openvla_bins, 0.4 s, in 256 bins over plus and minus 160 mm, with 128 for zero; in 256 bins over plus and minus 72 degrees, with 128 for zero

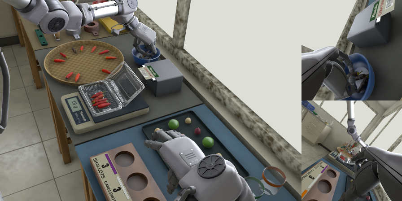R 23 147 668, -29 35 89, -37 -90 23, 96, tips 15 -12 123, 26 105 124, 5 106 125, -16 106 122, -40 102 103. L -18 -191 1227, 5 63 78, -95 -21 23, 1, tips 15 -34 109, 22 -56 110, 5 -44 65, -12 -42 57, -28 -39 52. Base. Camera 1432, 6 -76 -65

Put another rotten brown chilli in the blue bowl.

128 128 128 128 128 128 255 128 128 128 128 128 128 128 128 128 128 128 128 128 128 128 128 129 129 128 128 128 15 128 131 128 128 125 128 128 128 128 128 128 128 128 128 128 128 128 128
